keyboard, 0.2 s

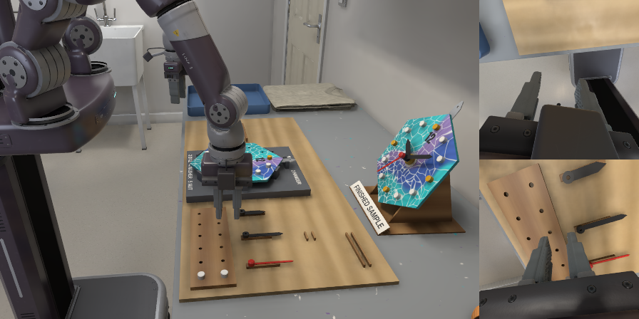R -22 453 654, 0 100 2, 100 0 -2, 25. L -200 400 1228, 0 100 0, -19 0 -98, 51. Base. Camera 530, 0 46 89, 100 0 0

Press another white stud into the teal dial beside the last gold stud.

R> a1 f8 s52
